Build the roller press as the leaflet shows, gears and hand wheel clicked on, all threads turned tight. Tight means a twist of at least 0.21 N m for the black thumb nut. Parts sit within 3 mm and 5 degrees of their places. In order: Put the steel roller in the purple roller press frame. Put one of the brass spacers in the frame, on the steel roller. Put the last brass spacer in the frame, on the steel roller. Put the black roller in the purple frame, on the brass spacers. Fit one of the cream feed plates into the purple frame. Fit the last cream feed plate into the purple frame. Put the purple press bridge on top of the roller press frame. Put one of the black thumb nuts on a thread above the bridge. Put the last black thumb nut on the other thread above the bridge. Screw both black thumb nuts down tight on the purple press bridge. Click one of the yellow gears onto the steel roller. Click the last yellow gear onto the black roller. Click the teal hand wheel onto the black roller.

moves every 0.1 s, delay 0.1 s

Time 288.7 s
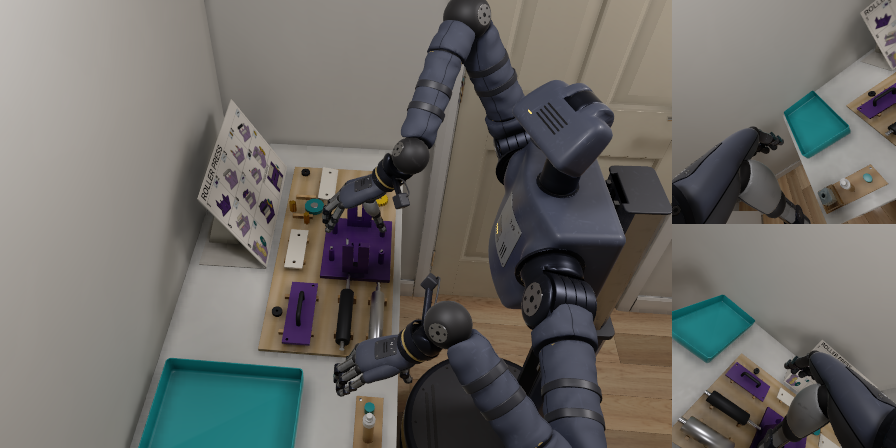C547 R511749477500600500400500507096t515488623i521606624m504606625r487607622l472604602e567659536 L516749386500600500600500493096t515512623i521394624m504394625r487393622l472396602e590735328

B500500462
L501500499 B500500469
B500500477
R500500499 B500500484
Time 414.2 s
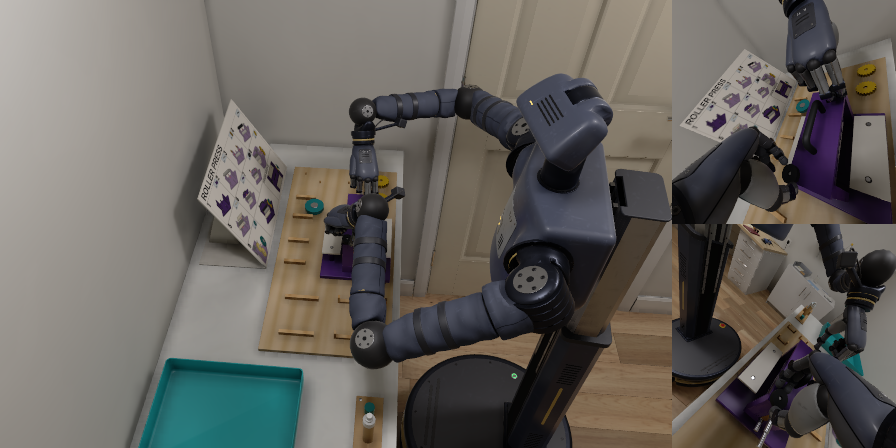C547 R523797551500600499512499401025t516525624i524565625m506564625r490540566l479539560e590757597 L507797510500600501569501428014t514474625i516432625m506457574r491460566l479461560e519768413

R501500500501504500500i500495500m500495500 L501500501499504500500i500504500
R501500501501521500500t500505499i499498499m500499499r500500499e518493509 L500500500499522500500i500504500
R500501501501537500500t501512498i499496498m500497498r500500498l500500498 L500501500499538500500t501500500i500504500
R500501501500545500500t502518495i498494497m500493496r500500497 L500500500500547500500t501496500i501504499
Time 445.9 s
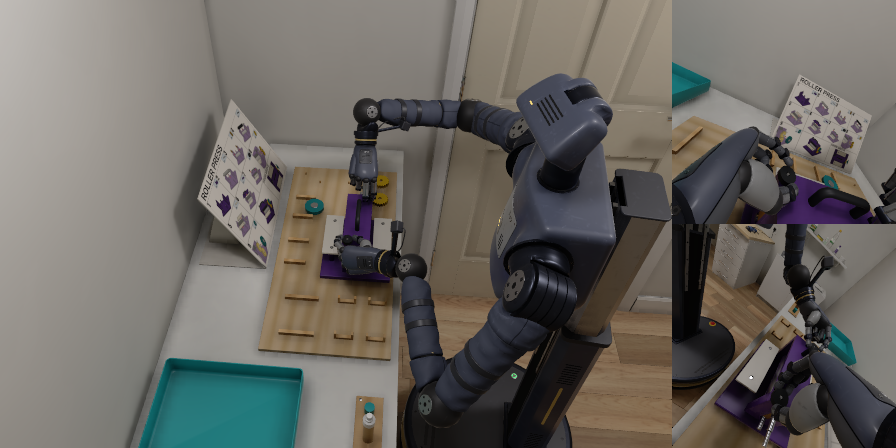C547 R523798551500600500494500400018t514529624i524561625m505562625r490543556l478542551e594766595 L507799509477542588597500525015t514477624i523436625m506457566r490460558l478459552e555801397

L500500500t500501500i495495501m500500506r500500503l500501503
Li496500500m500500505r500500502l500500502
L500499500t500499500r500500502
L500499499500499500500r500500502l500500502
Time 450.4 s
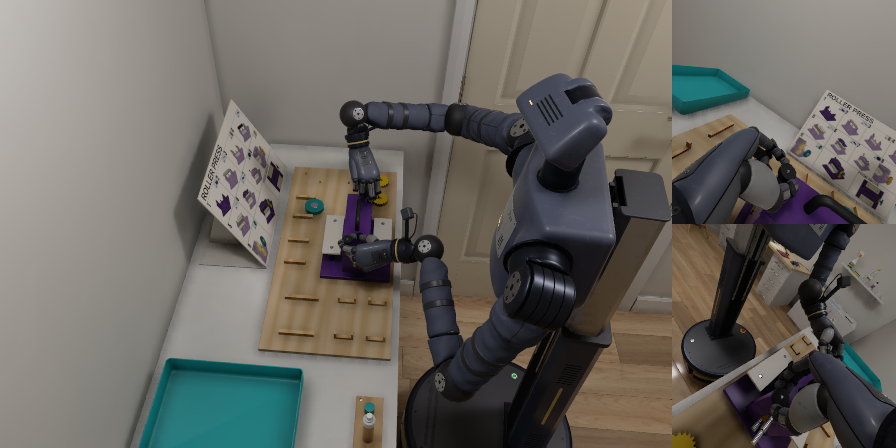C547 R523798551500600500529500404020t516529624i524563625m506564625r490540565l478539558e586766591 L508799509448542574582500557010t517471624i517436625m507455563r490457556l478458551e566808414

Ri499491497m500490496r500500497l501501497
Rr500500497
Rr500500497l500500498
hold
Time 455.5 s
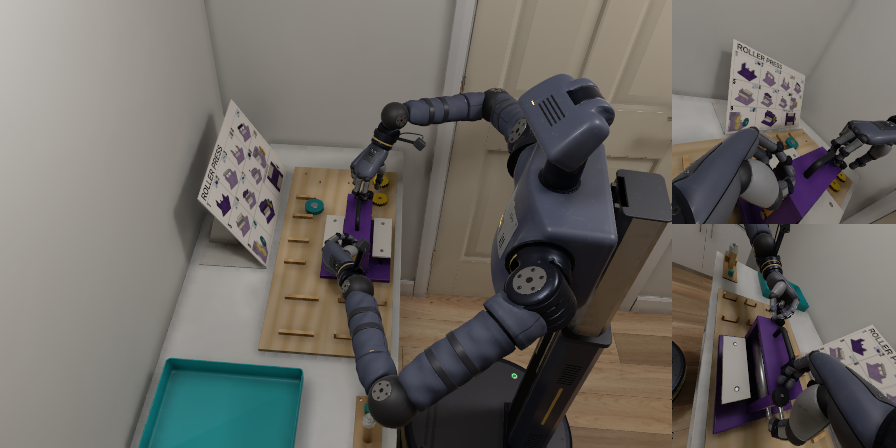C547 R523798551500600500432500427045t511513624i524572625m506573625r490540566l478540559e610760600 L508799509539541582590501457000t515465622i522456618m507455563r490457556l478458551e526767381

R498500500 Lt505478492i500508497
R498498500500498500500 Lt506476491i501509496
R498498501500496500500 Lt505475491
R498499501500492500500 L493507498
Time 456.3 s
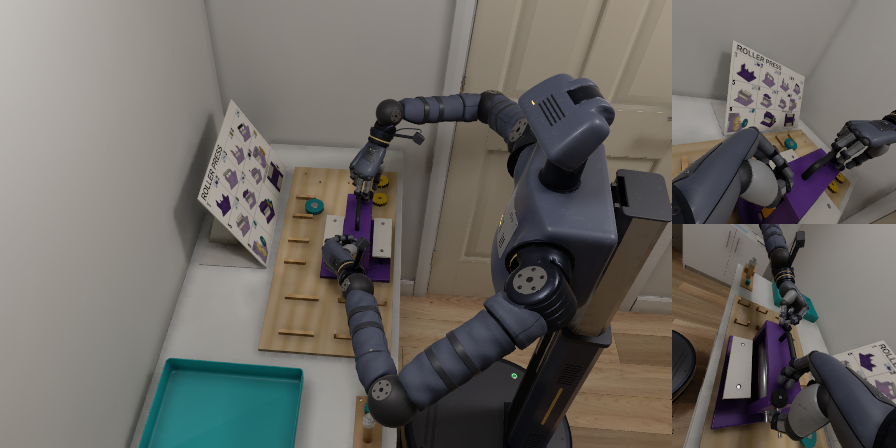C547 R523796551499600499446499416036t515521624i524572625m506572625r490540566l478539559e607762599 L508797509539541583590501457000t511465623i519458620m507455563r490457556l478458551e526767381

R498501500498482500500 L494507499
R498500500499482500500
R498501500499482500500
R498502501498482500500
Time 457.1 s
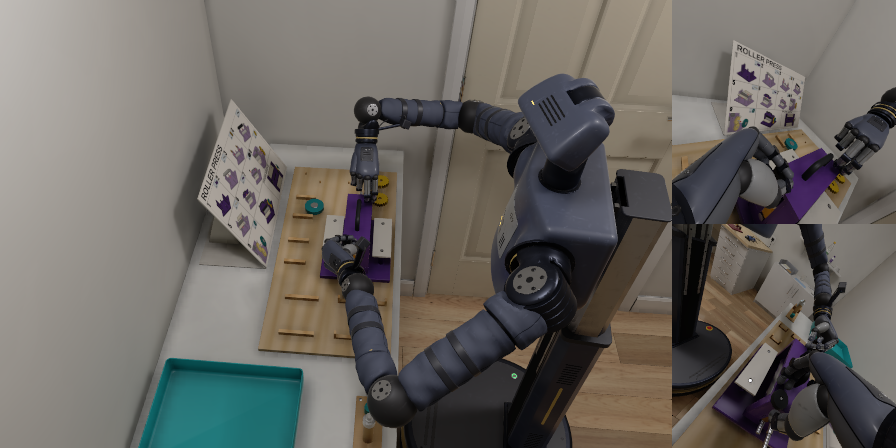C547 R523797551500600494498494400036t515521624i524572625m506572625r490540566l478539559e594766594 L508797509539541583590500457000t511465624i519458620m507455563r490457556l478458551e526767381

R498503500500495500500
R498502501500498500500
hold
hold
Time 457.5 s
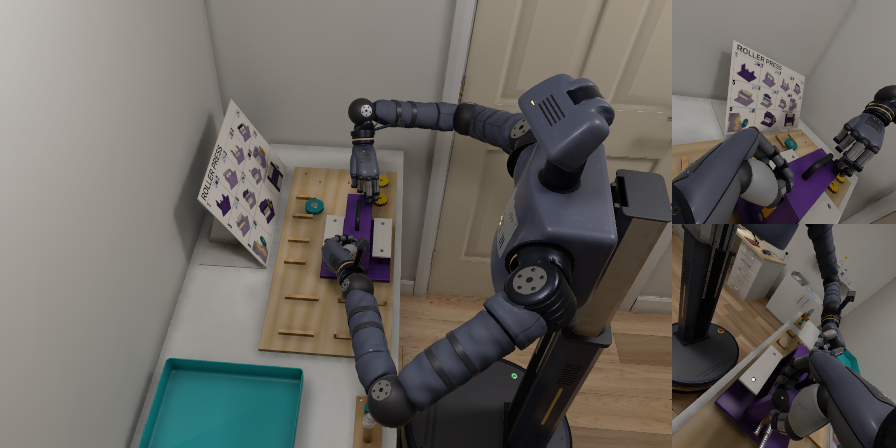C547 R523798551500600493509493401036t515521624i524572625m506572625r490540566l478539559e592767593 L508797509539541583590500457000t511465624i519458620m507455563r490457556l478458551e526767381

hold
hold
R498501501
R497501501
R497501501
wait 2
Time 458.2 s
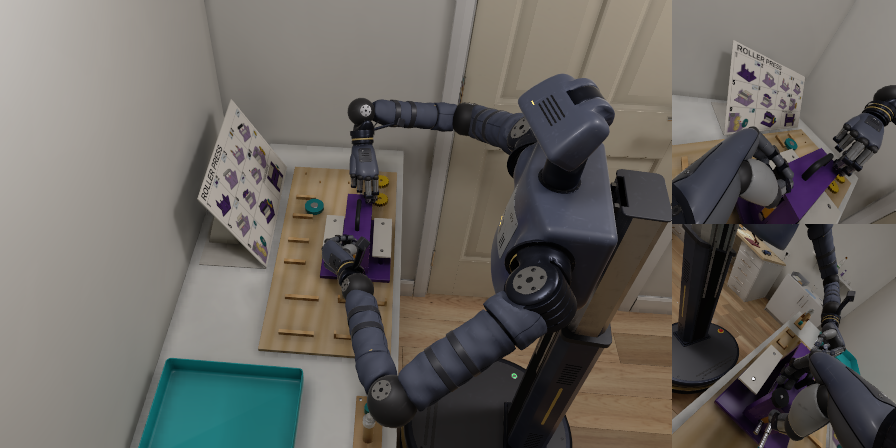C547 R523798551500600493509493401036t515521624i524572625m506572625r490540566l478539559e591767593 L508797509539541583590500457000t511465624i519458620m507455563r490457556l478458551e526767381

R498502500
R498503500 L494506499t506481493i500501498m500500502r500501502l501501501
L494505499t505498499i498485504m500500506r500501504l501503503
L494504498t504511501i497472506m500501507r500503507l501502507
L493503498t504514501i496469506r500501505
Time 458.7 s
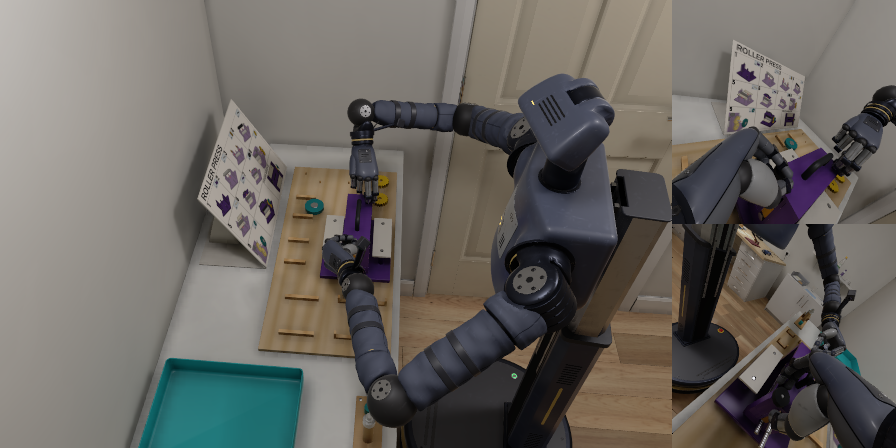C547 R523798551500600493509493401036t515521624i524572625m506572625r490540566l478539559e591767593 L509798509539541583590500457000t512466623i518456619m507456567r490458559l479460553e526767381

L495503500t502513501i496466506m500500502l500500504
L498504501499497500500t501506500i497472502m500500502r500500502
L500502502499494500500t500501500i498486501m500500502r500500502l500500501
L502499501499490500500i500503500m500500503r500500502e515524500
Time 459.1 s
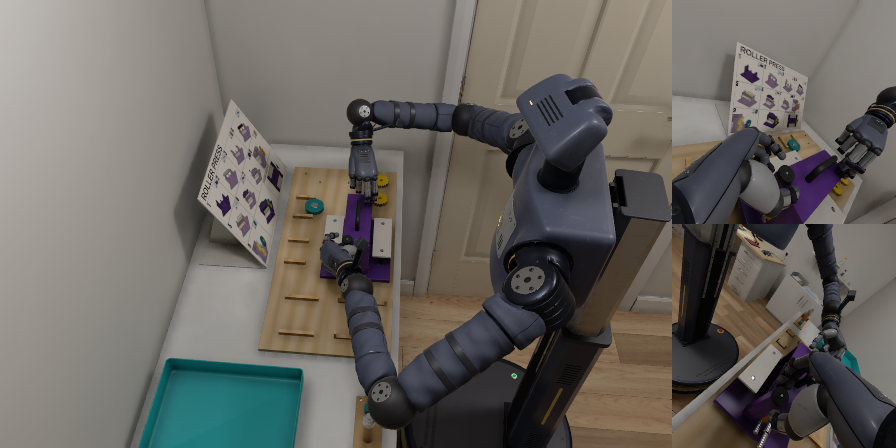C547 R522798551500600493509493401037t515521624i524573625m506572625r490540566l478539559e591767593 L507798509536542583592500460027t515480624i514419625m507456571r490459564l479461559e527768381

Rm500501500 L503500499499486499500i501509500r500500502
Rm500501501 L503500499500481499500i501508500
L503500499500477499500
L503501500500476499500
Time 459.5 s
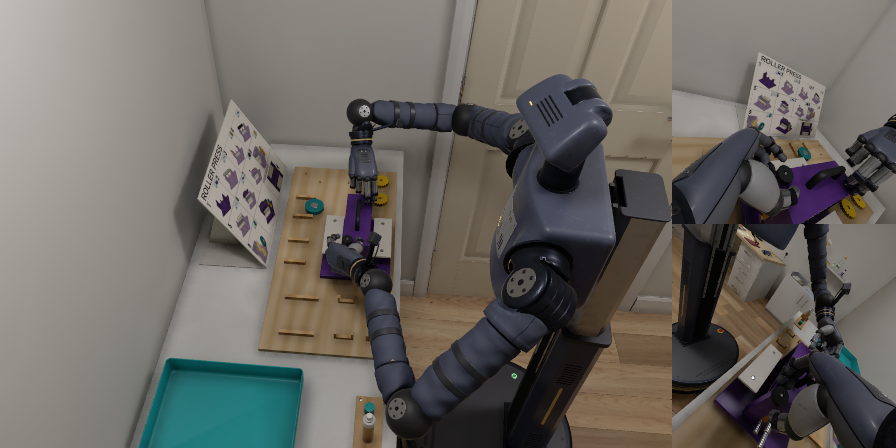C547 R522798551500600493509493401037t515521624i524572625m506572625r490540566l478539559e591767593 L507797509520542588598499478023t515479624i515426625m507456574r490459566l479460559e536781382

Rt500504500i500496500m500496500 L503501500500476499500e533536525
Rm500495500 L504501501500476499500
Rt500504500i500496500m500495500 L504501501501476499500
Rt500504500i500496500m500495500 L504501502501477499500e529523535
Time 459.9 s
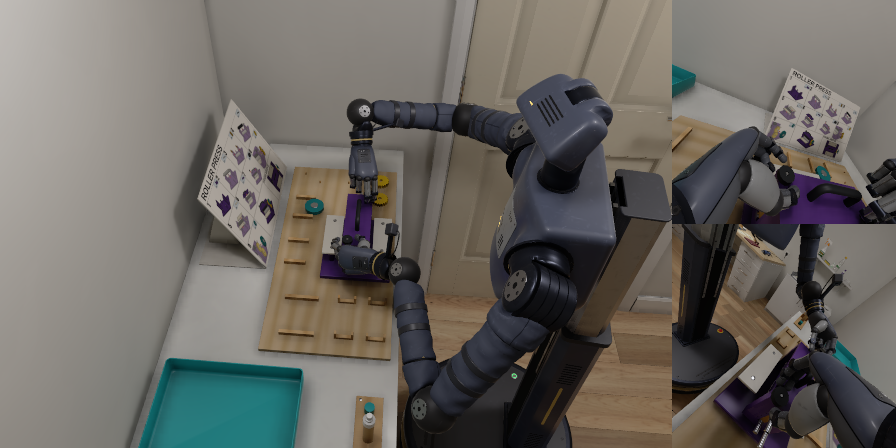C547 R522798551500600493509493401031t515524624i524569625m506570625r490540566l478539559e591767593 L508798509488542590599497514022t515479624i515428625m507456574r490459566l479460559e551798392

Ri500496500m500495500 L504502503500477499500e525518537
Rt500504500i500496500m500495500 L503503503500479499500e522514535
Rt500499500i500495500m500495500 L503503503500483499500
Ri500495500m499500500 L502503502500488500500
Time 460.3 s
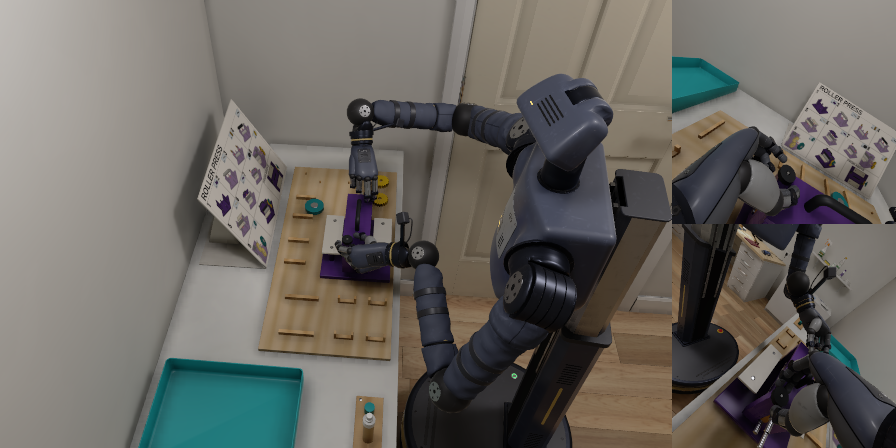C547 R522798551500600493509493401023t515527624i524565625m506565625r490540566l478539559e591767593 L508798509457542580587495549022t515479624i515428625m507456574r490459566l479460559e562806408

Rt500506499i499498499m500498499 L502503501500493500500
Rt501517496i498494498m500493497r500500497l501501498 L501501501500497500500
Rt503526492i498489496m500488495 L500500501500499500500
Rt503526491i498487496m499488495r500500497l501501497
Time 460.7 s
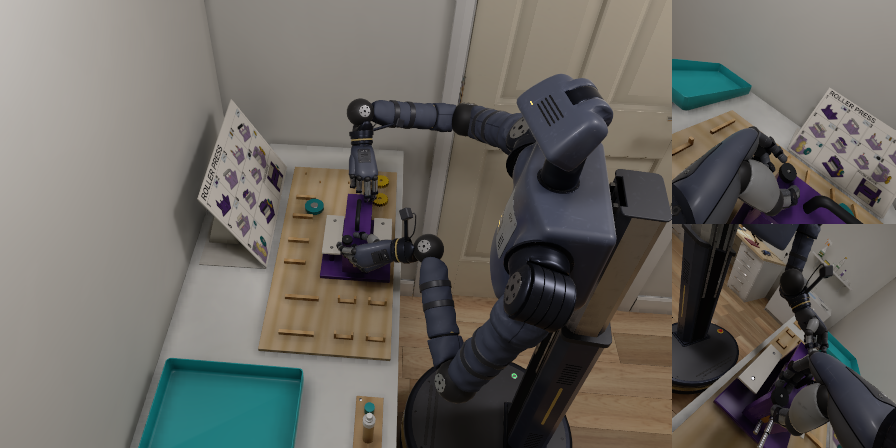C547 R522798551500600493509493401021t514529624i524564625m506564625r490540565l479539558e591767593 L508799509450542576582495557022t515479624i515428625m507456574r490459566l479460559e566808414

Rt503526491i498486496m499487495r500500497
Rt504525491r500500497l500500498
Rr500500497l500500498
Ri498486495r500500497l500500498 L499501500
L499501501
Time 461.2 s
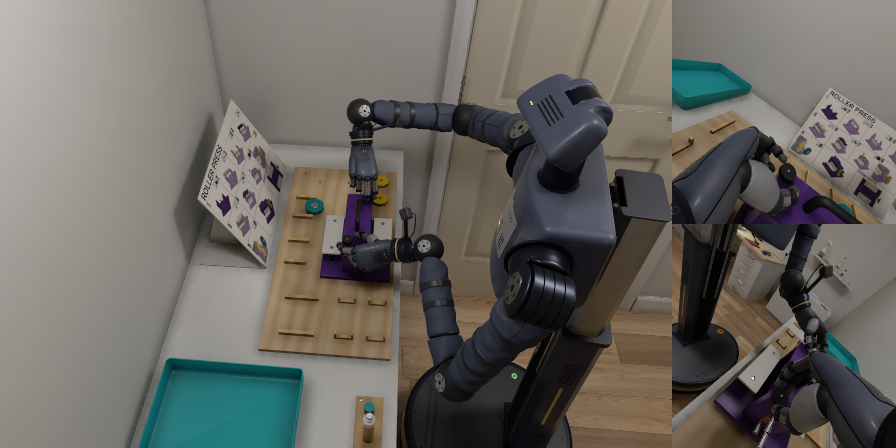C547 R522798551500600493509493401019t514529624i524563625m506563625r490540561l479540555e591767593 L508799509450542576582495557022t515479624i515428625m507456574r490459566l479460559e566808414

Rr500501497l500501498
hold
L500501500
Rr500501499l500501498
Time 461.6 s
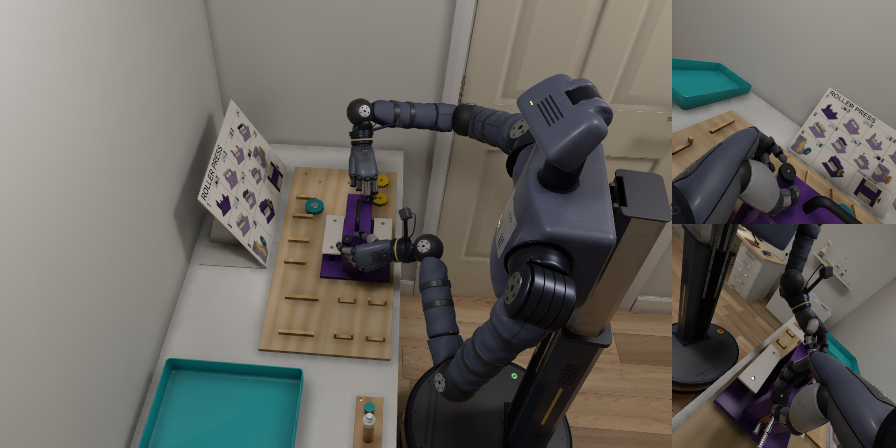C547 R522798551500600493509493401019t514529624i524563625m506563625r490541557l478541552e591767593 L508799509450542576582495557022t516479624i515428625m507456574r490459566l479460559e566808414

Lt500496500i500505500
Lt499496500
Rt505526490r499502499 Lt499496500i500505500
Lt499495500i500505500
Lt499495500i500505500
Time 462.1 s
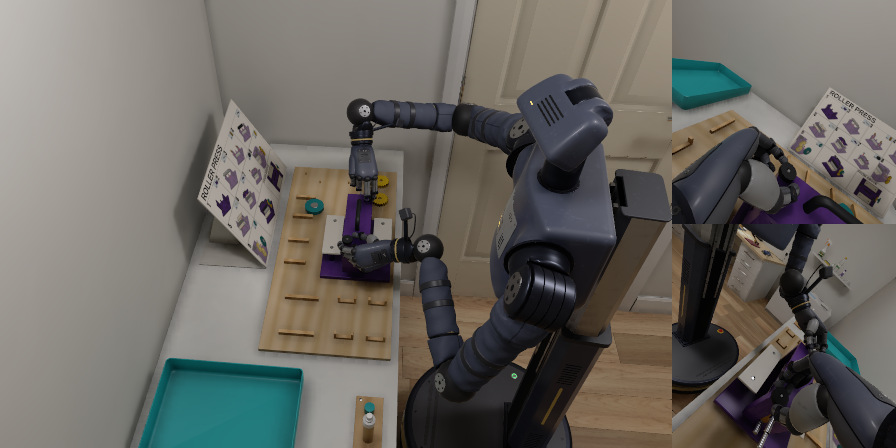C547 R522798551500600493509493401019t514529624i524563625m506563625r490542556l478542551e591767593 L508799509450542576582495557017t516476625i515432625m507456574r490459566l479460559e566808414

Lt499495500i499500500
Lt499495500
Lt499494498i501509498
Lt500485495i503520494m500500498r500500498l500500498
Lt501476491i505528490m500500497r500500497
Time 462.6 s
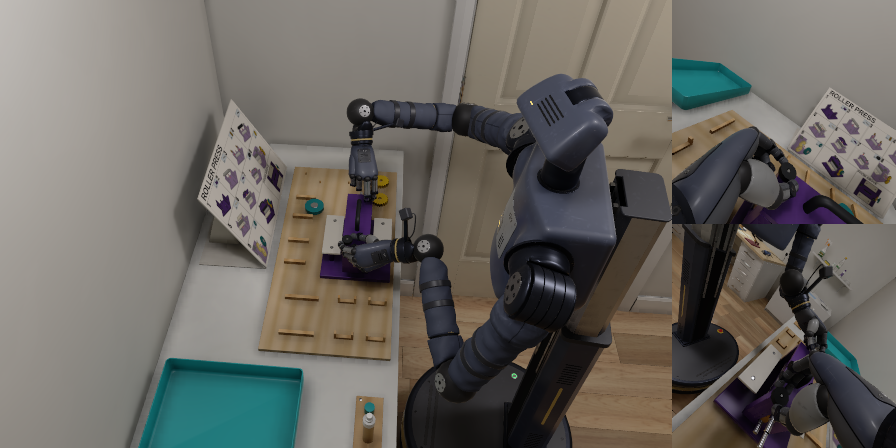C547 R522798551500600493509493401019t514530624i524563625m506563625r490543556l478542550e591767593 L508799509450542576582495557011t516471625i515434626m507456574r490459566l479460559e566808414

Lt502474490i505528489m500500497l501500497
Lt501474490m500500497r500500497
Lm500500497r500500497l501499498
Lm500500497l500500498
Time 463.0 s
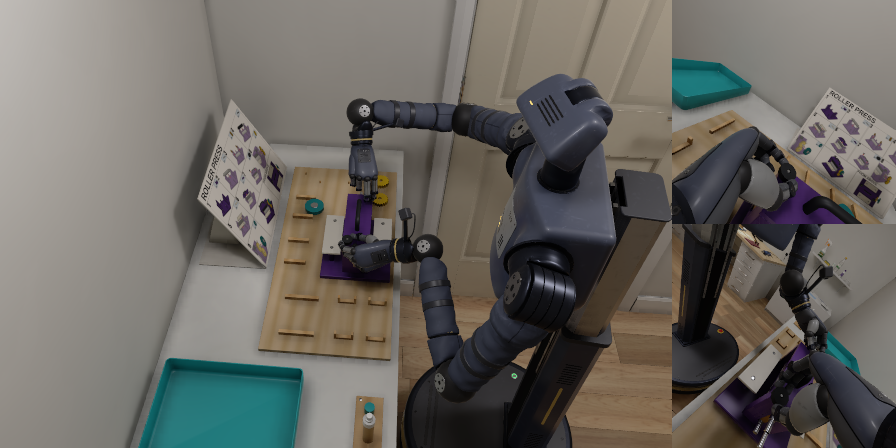C547 R522798551500600493509493401019t514530624i524563625m506563625r490543556l478542550e591767593 L508799509450542576582495557009t516471624i515436625m507456570r490459562l479460556e566808414

Lm500500497r500500497l500500498
hold
R500502500500504500500 L500500500500504500500m500500497r500499497l500499498
R500501500500511499500 L499500499500510500500
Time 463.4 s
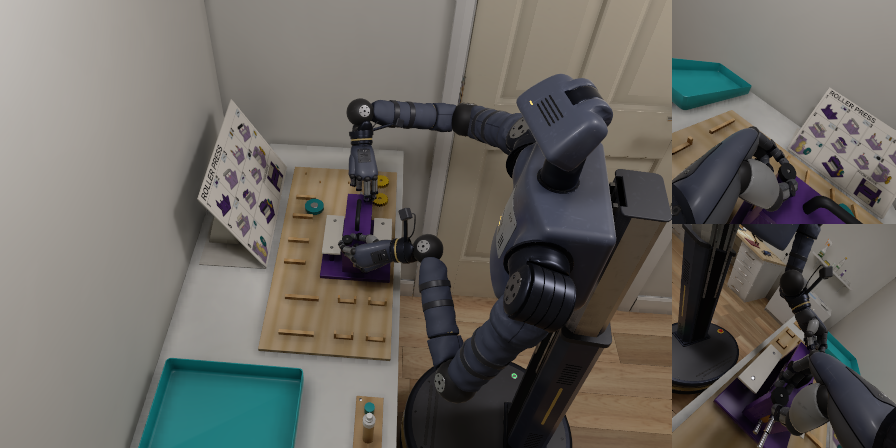C547 R522798551500600493508493401019t514530624i524563625m506563625r490543556l478542550e591767593 L508799509450542576582495557009t516470624i515435626m507456566r490460559l479460553e566808414

R500501500501516500500 L498500499500515500500m500500497l500499498e484493474
R500501500501517500500t507526491i498487496m500487494 L497500499500517500500m500499498r499499499
R499501501500517500500 L498500499500517500500t501477492i504524491r499499499l500499499
R499502501500518500500 L498500500500517499500t500480493i503520493
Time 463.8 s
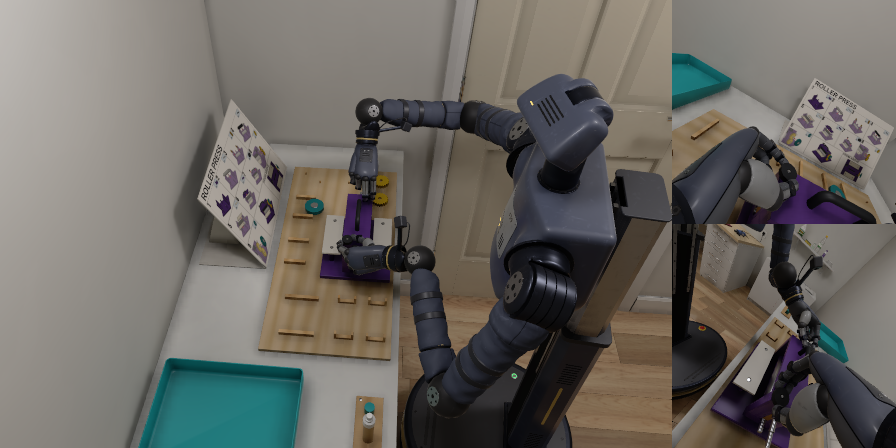C547 R523798551499600493486493401019t513529624i524562625m507564625r490543556l478542550e597767595 L508800509468542585593495538010t517471624i515436625m507455563r490458557l478459551e560805404

R499502501500518500500e518492507 L498500500500518499500t500477492i504523492r500499499e477483473
R498501501500518500500t508526490i497490496m498485493 L498500501500518500500t500475490i505525490
R498501502500518500500 L498500501500518500500t500473490i505526490
R498501502500518500500t511527490i498492497 L498499501501518500500
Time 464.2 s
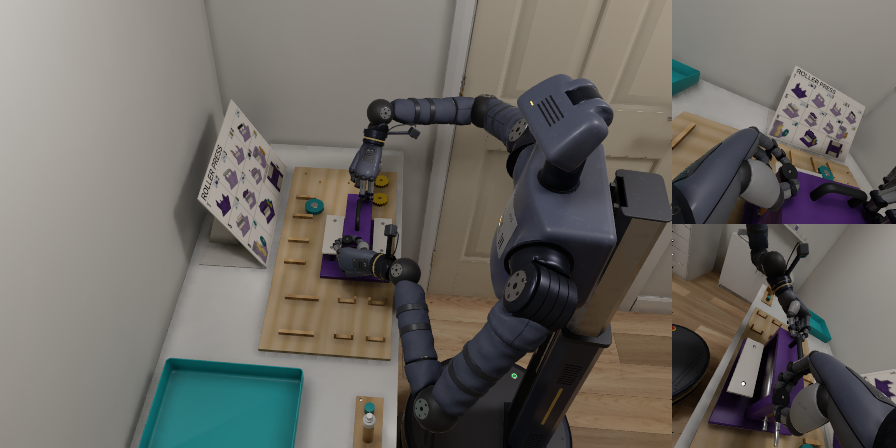C547 R523798551498600493462493408018t511530624i524560625m507564625r490543556l478542550e604764598 L508800509490542590599495513009t519470624i522436626m507455563r490457556l478458551e552799393

R498501501501518500500 L496498497500518500500t499477491i494525488
R497501501501518500500t511524491i497490496m500483493 L491501495499516500500t502479491i495506497e472469480
R496501501500514500500 L490502494500512500500t502481492i497505498
R496501501500508500500t513524491 L491505492499505500500i500508496
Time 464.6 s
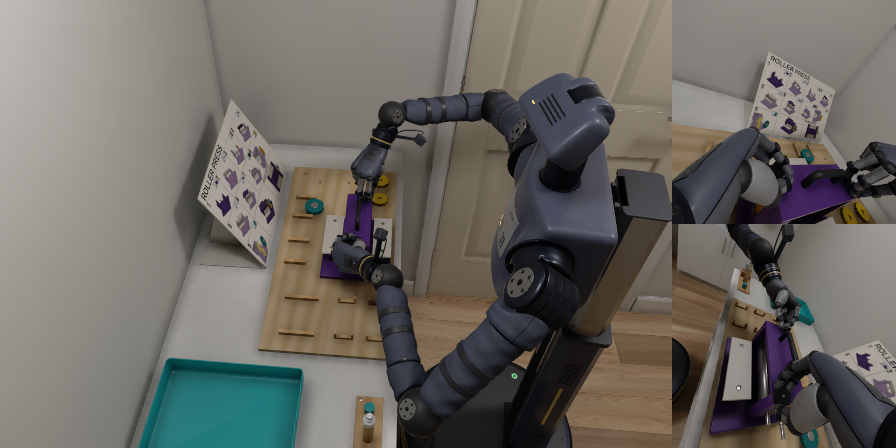C547 R523798551496600494443493418017t511531623i525561625m506566625r490543556l478542550e610761600 L509798511512541590599495489000t514462622i520455619m507455563r490457556l478458551e542789386

Lt504480492i501510495
Lt503479491
Rt515525491 Lt503478491i502510496
R496501501501505500500
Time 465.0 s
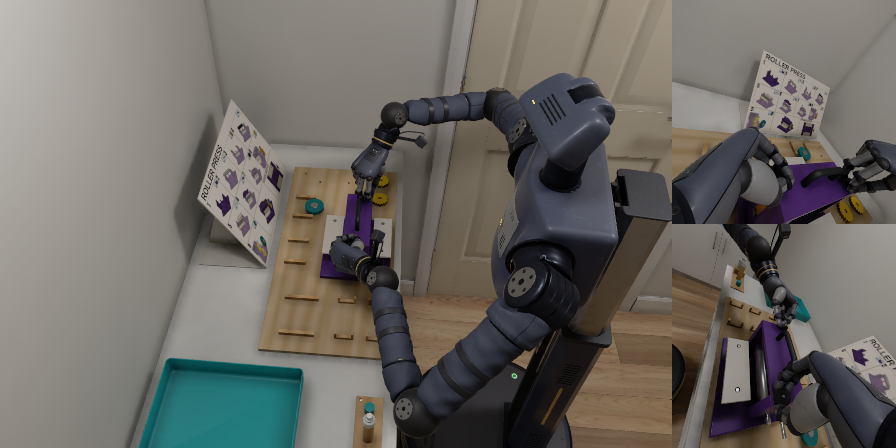C547 R523798551495600494438492422017t510531623i525560624m506566625r490543556l478542550e612760600 L509798511517540590599496484000t514462623i518456619m507455563r490457556l478458551e539786384

R496501501501510500500 Lt504476490i502510495
R495501501500514500500t516525490m499482492 Lt502480492i501506497m500500501r500500501
R496501502500516500500 L492507494t501494497i499492502m500500502r500501502l500500502
R495501503500515500500t518526489i497491497 Lt501511501i497475505m499500506r500502507l501503505
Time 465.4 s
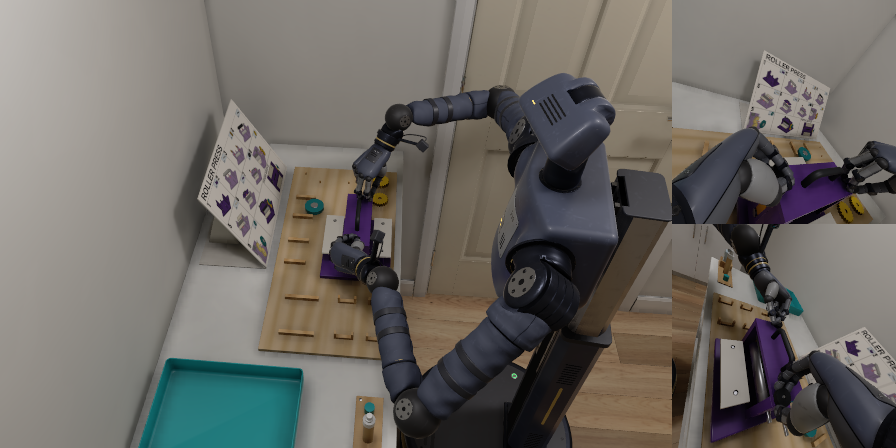C547 R524798551495600495431492428018t510530623i525560624m507566625r490543556l478542550e614759601 L509798510517540590599496484000t514463623i518457620m507455563r490457556l478458551e539786384

R494501504501513499500t505521492m499484494 L492506495t501517501i497470505m499501506r500501505l501503507
R495501506501510499500t496501500i499499500m499493498 L493505497i496466506r500501503
R498501508t492485506i501502500m500504501 L495505501i496468504m500500502r500500502l500500504
Rt492484505i501503500m501507501 L495504502498499500500i496467504m500500502r500500502l500500502
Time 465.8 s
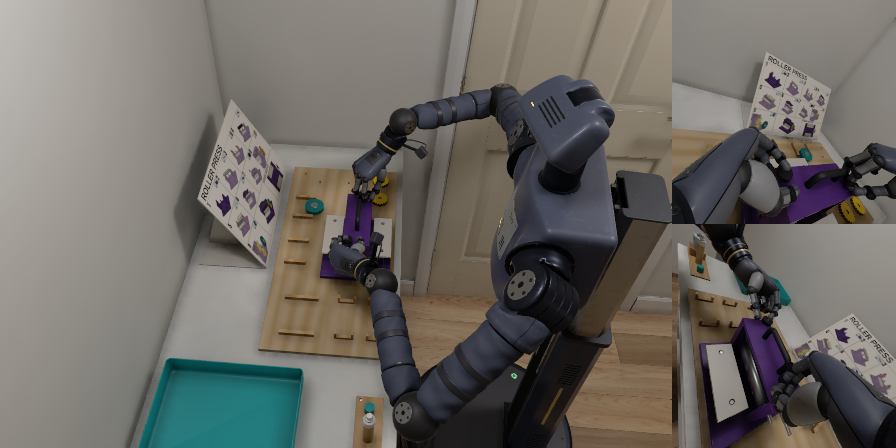C547 R523798549495600495419493442000t528548618i523557624m506561624r490543556l478542550e615758601 L508797508517541590599496484014t515479624i518444621m506456570r490459562l479461558e539785383

Rt492483505i501504500m501506500 L494504502i496464503m500500502r500500502
R497503508501501500500t492482505i501504500m500505500 L493504503i496463502m500500502r500500502
R497503508t490476505i501510501m500508500r500499502l500499501 L495503504i498485500m500501503
R499503507t487470506i500511501m500506500r501497503l501498505 Li501511501
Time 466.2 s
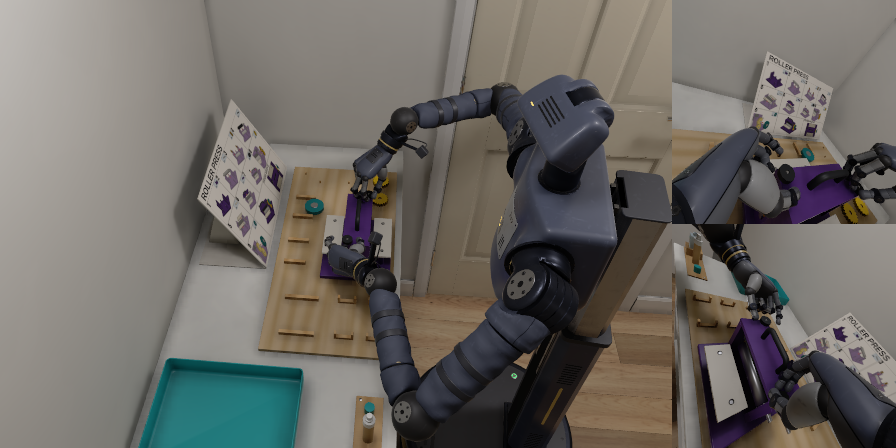C547 R523798550494600495418493443007t529543618i524561624m507568625r490543556l478542550e616757601 L508798508516542589599495484032t515481624i514410625m506456572r490459565l478461560e539785383

Rt482466506i499509502r500499505l500499504 L500498501i502518501
Rt482474502i499505501r500499504l501498504 Li501514500r500501501
R499500500t495497500l501499504
R498500498t502508500i500502500r500500502l501499504
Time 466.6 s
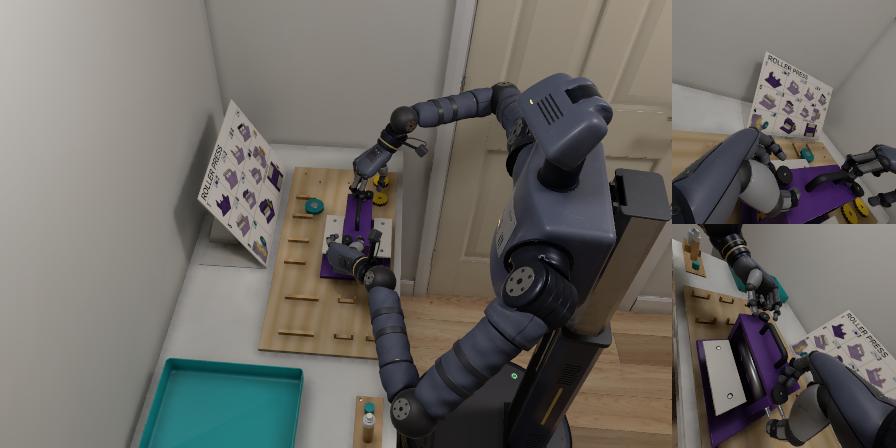C547 R523798552494600496418493443049t513510624i524573625m507574625r490541561l478540555e616757601 L507797509516542589599495484025t515481624i515423625m506457574r490460566l478461560e538784384

Rt504510500r500500502 Li500501500
Rt503506500i500501500r500500502
Rt501503500r500500502l500500501
R501500500r500500502
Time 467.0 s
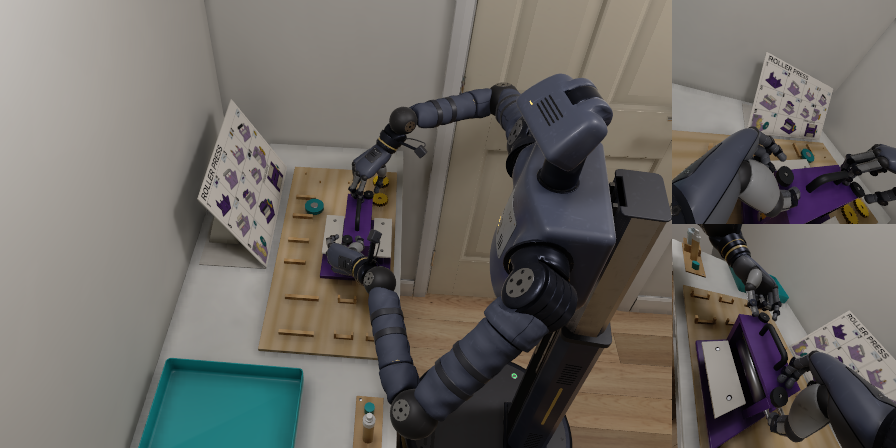C547 R522798552494600496418493443042t514518624i524575625m507574625r490541563l479539559e616757601 L507797509516542589599495485024t515481624i515425625m506457574r490460566l479461560e538784383

R502499499r500500502
R502499499 L501499500
R502499500
hold
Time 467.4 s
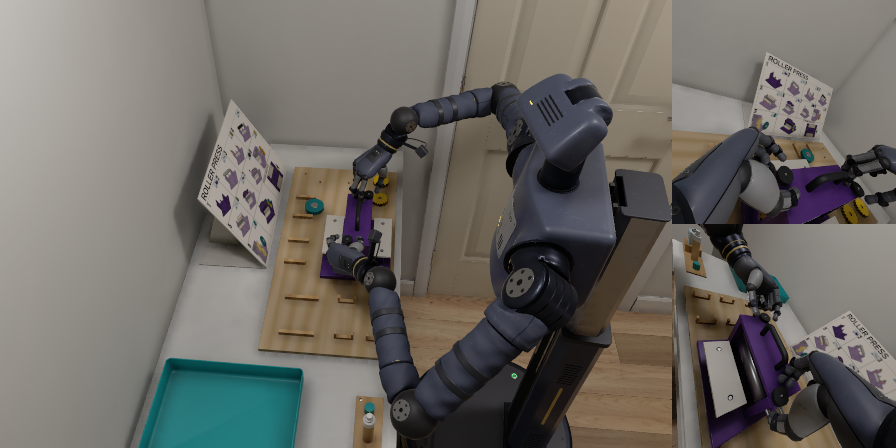C547 R523798551494600496418493443041t515519624i524575625m507574625r490541566l479539560e616756601 L507797509516542589599495485024t515481624i515425625m506457574r490460566l479461560e538784384

hold
R500490500 L498494491
R501479502 L497490481501500499500t500496500i500504500
R504472508502504501500 L499497472504498497500t500495500
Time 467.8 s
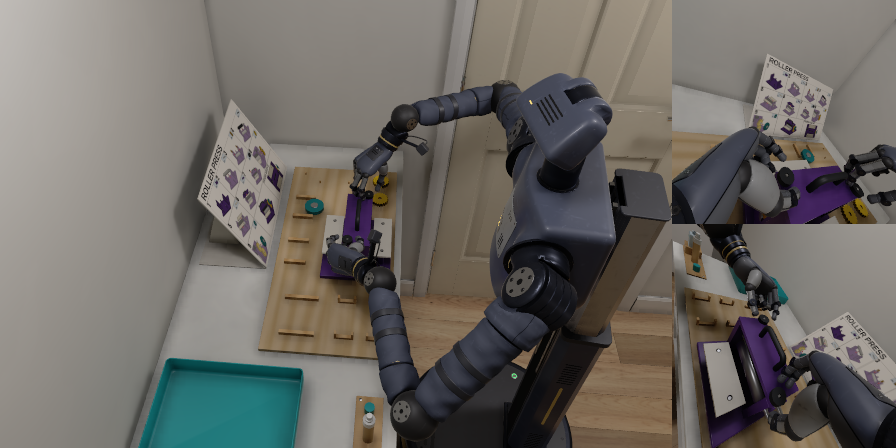C547 R523795552494600496418493443041t515519624i524575625m507574625r490541566l479539560e616755602 L507795507516542589599495485024t515481624i515425625m506457574r490460566l479461560e538784382

R508472516504508501500 L504511469508496494500i500505500
R514482532506514502500 L511531479513495492500t500496500i500504500
R518497545509520503500 L515545493516494491500t500498500i500502500
R518515546512524502500 L514536510512495493500t500490498i501510498m500500498r500499498l500500499
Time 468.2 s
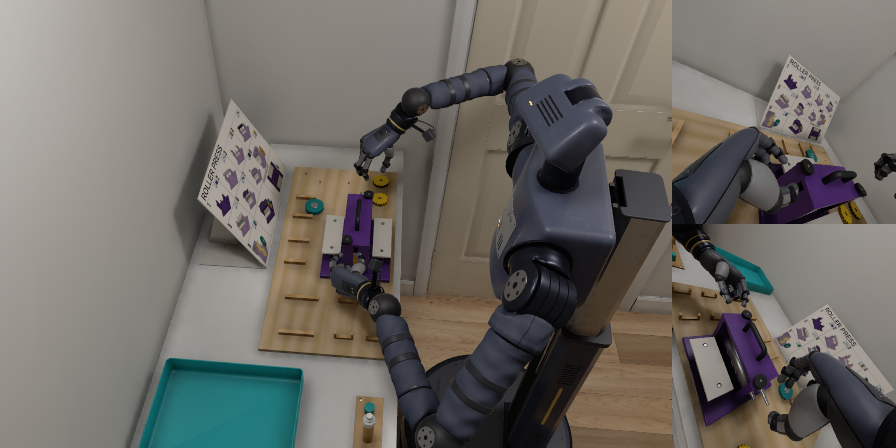C547 R527786563492600505410495457041t515519624i524575625m507574625r490541566l479539560e623741605 L509803496514527595599487489016t515475624i515430625m506457574r490460566l479461560e550787372

R515531539513525500500 L508518520507497496500t500497499i500504499m500499500r500499500l501500500e521523523
R509544527512524500500 L502506516t501488497i501512497m500499498r500500498l500500498e505511515
R503553516512523500500 Lt500504501i499497501m500500501r500500501l500500501e501504505
R501552507510519499500 Ll500500501
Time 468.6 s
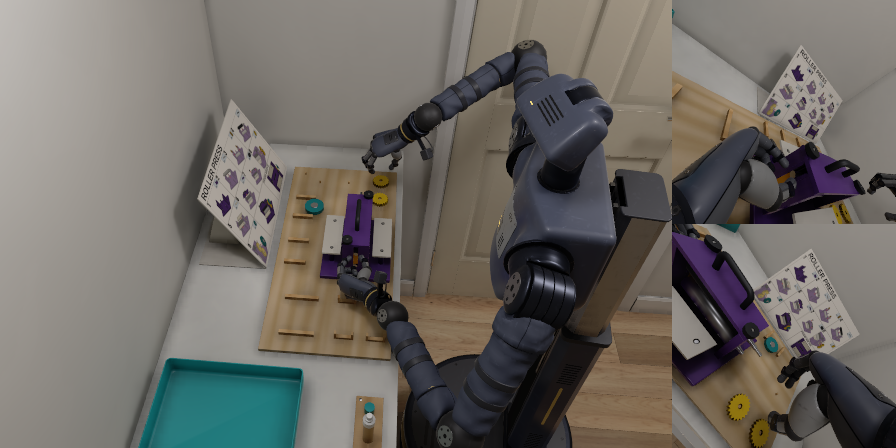C547 R533801579496597525400499491041t515519624i524575625m507574625r490541566l479539560e627726605 L512810502511517598598483491003t516466623i516440623m506456572r490460565l479461559e562799380

R501545502507513499500e491561491 Lm500500502
R501533500504507499500e494537492
R500521499502503499500
R500512499
